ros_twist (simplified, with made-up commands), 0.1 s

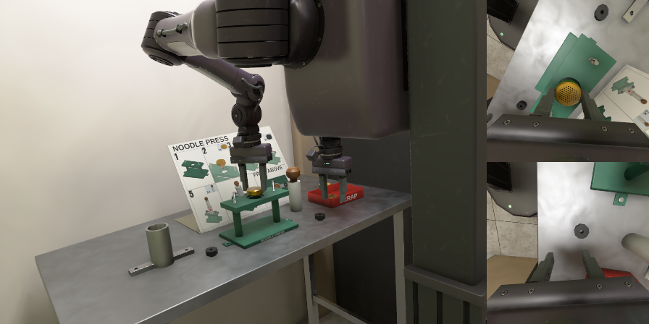R 380 -249 69, 0 0 -100, 98 19 0, 51. L 474 -29 140, 0 0 -100, 86 50 0, 46. Base. Camera -367 558 421, 82 -54 -20, -57 -81 -11

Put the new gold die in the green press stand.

right_twist: {linear: {x: 0.000, y: 0.000, z: 0.000}, angular: {x: 0.00, y: 0.00, z: 0.00}}
right_gripper: {position: 0.051}
left_twist: {linear: {x: 0.003, y: -0.003, z: -0.027}, angular: {x: -0.01, y: -0.04, z: 0.00}}
left_gripper: {position: 0.030}
cmd_vel: {linear: {x: 0.000, y: 0.000}, angular: {z: 0.00}}
